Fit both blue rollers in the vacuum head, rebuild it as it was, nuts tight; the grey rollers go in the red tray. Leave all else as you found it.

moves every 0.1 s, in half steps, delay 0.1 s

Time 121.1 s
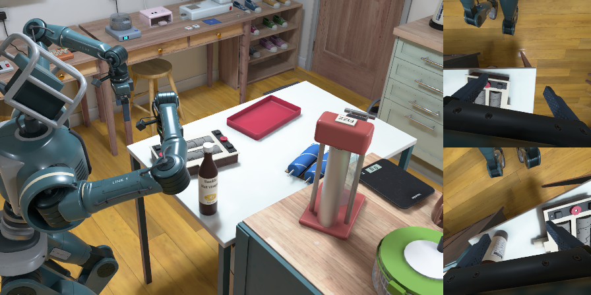C535 R459731561501600500461500592110e468688488 L412722620500600500462500592110e342657644

hold
R500496500 L500496500
R500484500e500484500 L500484500e500484500
R500466500e500466500 L500466500e500466500
R500452500e500454500 L500452500e500454500
R500444500e499450502 L500444500e498452499
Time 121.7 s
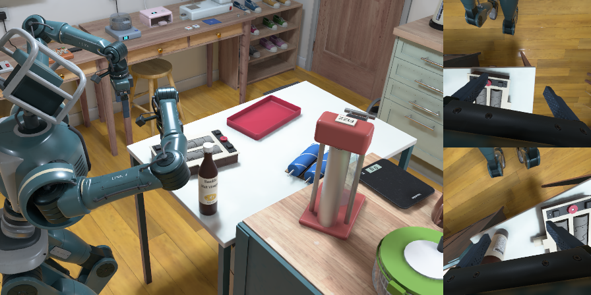C535 R459726561501600500462500592110e468685488 L412717620500600500462500592110e342654644

R500448500e499452502 L500448500e498454499
R500454500e500454500 L500454500e498456499
R500460500e500458500 L500460500e500458500
R500462500e500460500 L500462500e500458500
R500460500e500460500 L500460500e500458500
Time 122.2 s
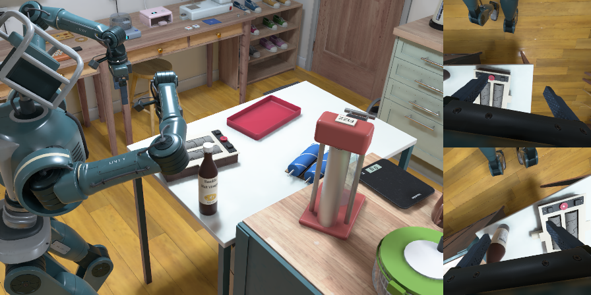C535 R459713561501600500462500592110e468672488 L412704620500600500462500592110e341642644

R500460500e500460500 L500460500e502458501
R500470500e501464498 L500470500e502460504
R500486500e501478498 L500486500e502476504
L500498500
hold
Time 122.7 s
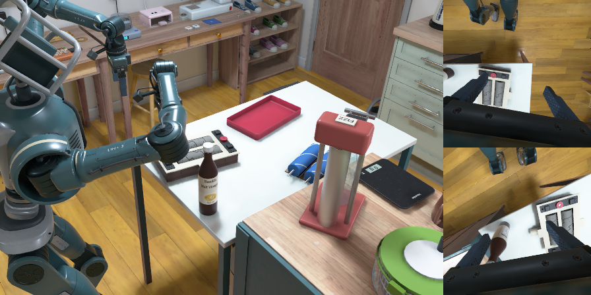C535 R459706561501600500461500592110e468663488 L412697620500600500462500592110e342632644

hold
hold
hold
L500498503
L501496513501496496500
L500494527501492491500
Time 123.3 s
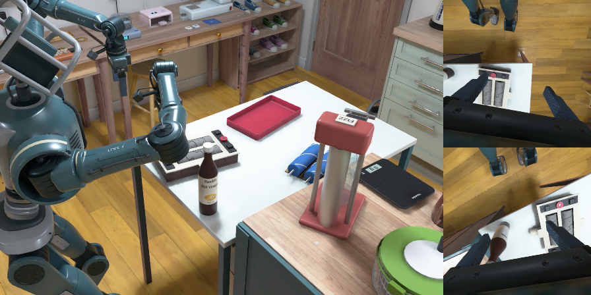C535 R459706561501600500462500592110e468663488 L412697620500600500462500592110e342632644

L499494543502490487500e464520509
L498494558502488484500e455528512
L497494567502486480500e448540517
L496496575503482478500e443552521
L496502578502482477500e445562522
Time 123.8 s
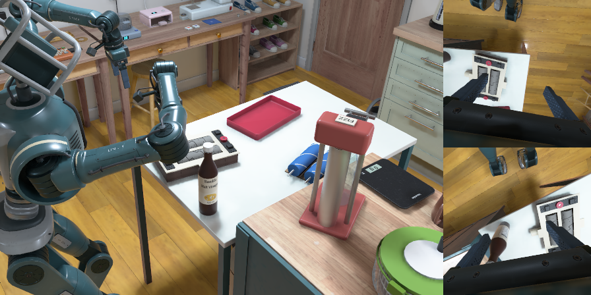C535 R459706561501600500461500592110e468663488 L412695632512599502453504588110e332639647

L498510579500484476500e449574523
L501518574500486476500
L509526567500488476500
L518532557499490477500e485598528
L530536544499494477500e500600527
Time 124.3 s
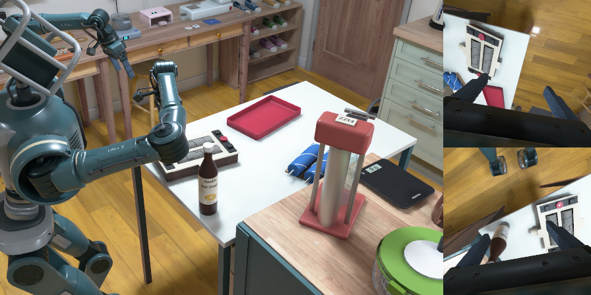C535 R459706562501600500461500592110e468663488 L412699652533594505443516581110e320660654

L544538531501498478500e519594525
L556534515504502481500e534584524
L565530502504506483500e545580522
L570522491506510485500e555570519
L574514482508512486500e560556516
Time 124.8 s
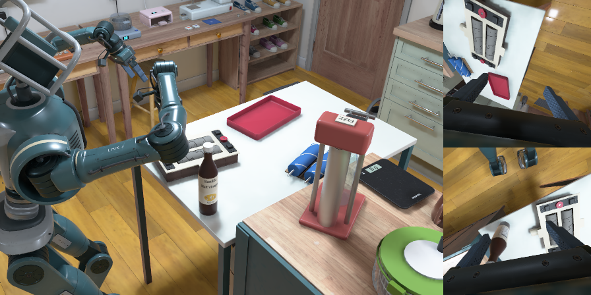C535 R459706562501600500461500592110e468663488 L425708658550586505447526581110e326684661

L572506475509512487500e558540512
L567500471511512488500e560530508
L558496470510510490500e553522505
L547496475509508491500e542516503
L534496480507508493500e532508500
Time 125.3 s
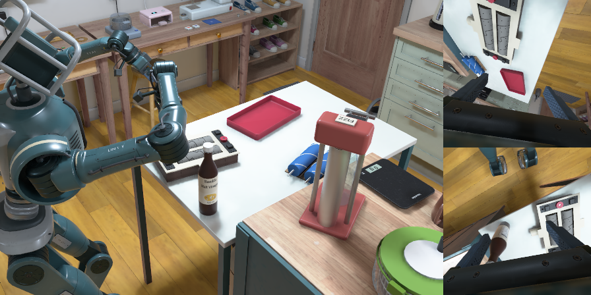C535 R459706561501600500462500592110e468663488 L443710651560580506459524588110e342695663

L521496488e519504501
L509498494e509498501
hold
hold
hold
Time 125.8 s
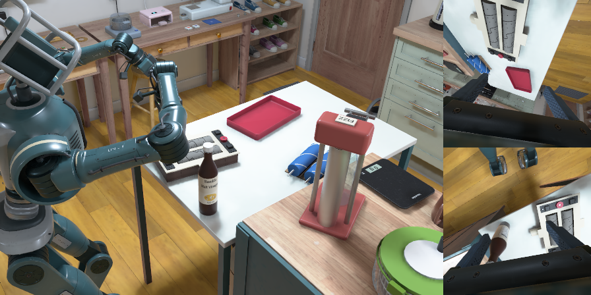C535 R459706561501600500462500592110e468663488 L448709648563578506463522590110e347696664

B500501500
B500503500
B500506500
B500510500
B500513500
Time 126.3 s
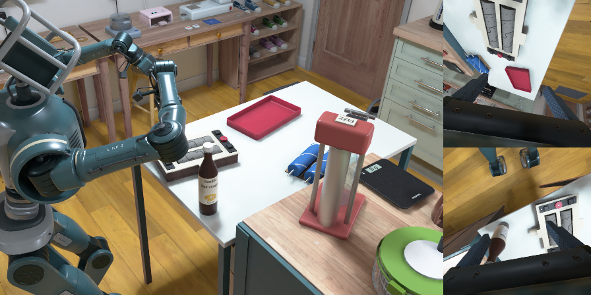C535 R458706563501600500461500592110e467663489 L447709650563578506463522590110e346696665

B500516500
B500519500
B500523500
B500526500
B500527500
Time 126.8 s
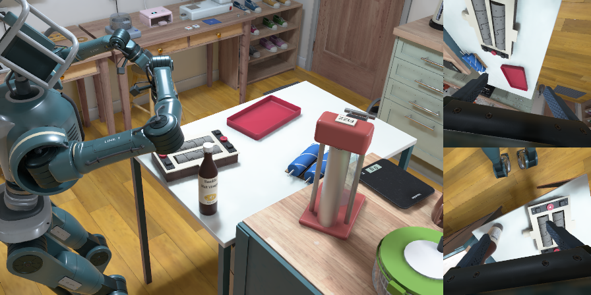C535 R454706572501600500461500592110e464663497 L444709659563578506463522590110e342696673

B500529500
B500532500
B500534500
B500536500
B500537500
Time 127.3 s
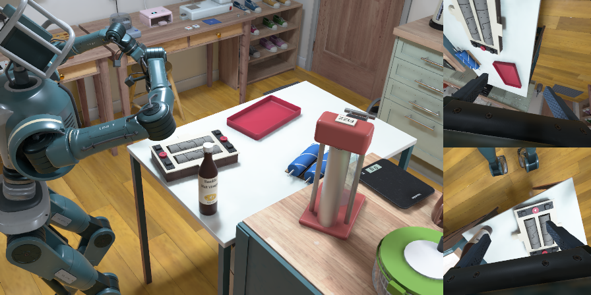C535 R448706588501600500461500592110e458663512 L437709674563578506463522590110e336696688

B500538500
B500539500
B500540500
L500500500 B500540500
B500540500
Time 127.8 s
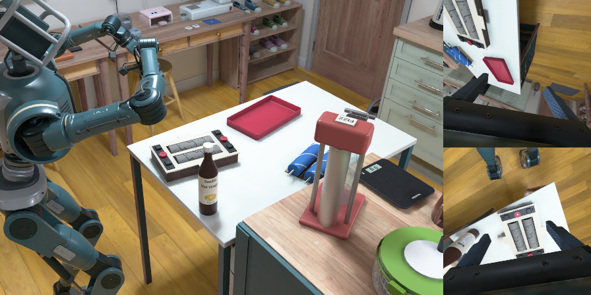C535 R440706607501600500461500592110e450663531 L429709694563578506463522590110e329696707

B500540500
B500540500
B500540500
B500539500
B500537501
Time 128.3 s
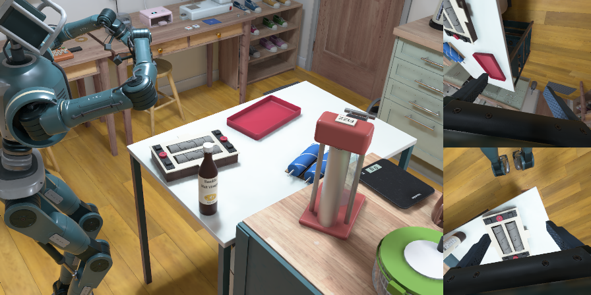C535 R432706626501600500462500592110e442663551 L421709713563578506463522590110e320696727

B500535501
B500534500
B500532500
B500530500
B500527500
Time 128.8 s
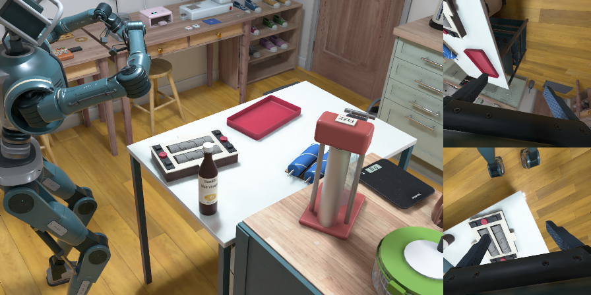C535 R425706643501600500461500592110e435663568 L414709730563578506463523590110e313696744

B500526500
B500523500
B500520500
B500516500
B500513500
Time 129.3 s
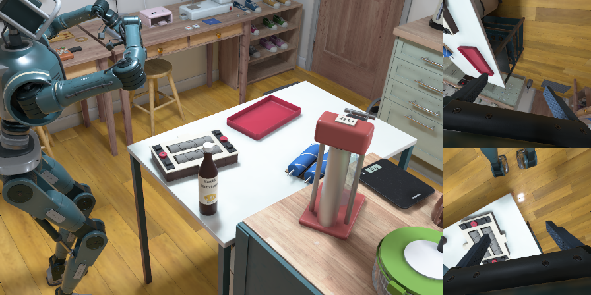C535 R420706655501600500461500592110e430663580 L409709741563578506463523590110e308696756

B500510500
B500507500
B500504500
hold
hold
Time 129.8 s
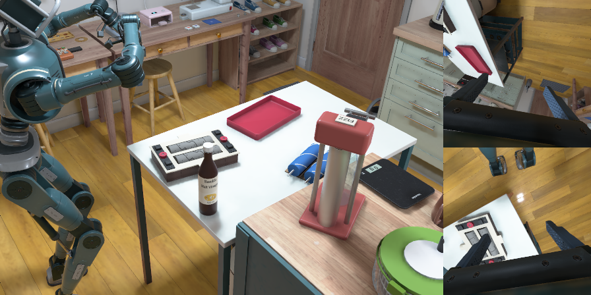C535 R419706658501600500461500592110e428663585 L408709745563578506463523590110e306696760

hold
B500501498
B501503495
B501506492
B501508489
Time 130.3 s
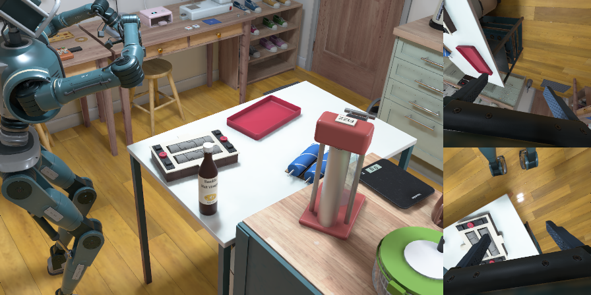C535 R419706658501600500462500593110e428663584 L409709745563578506464522591110e307696761

B502509485
B502511482
B503513478
B503516475
B504517472
